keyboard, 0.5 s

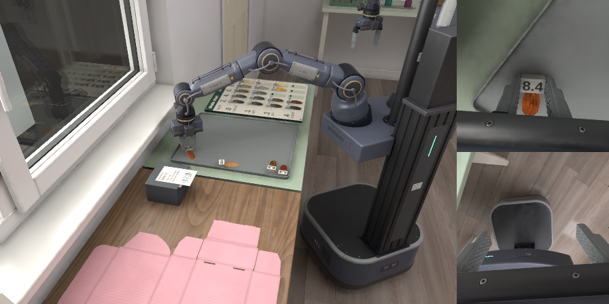R 626 574 1679, 0 100 0, 94 0 35, 110. L -155 796 1163, 0 100 0, 94 0 35, 30. Base. Camera 815, 0 58 82, 100 0 0

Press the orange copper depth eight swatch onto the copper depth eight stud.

L> d1 r23 w1 x10
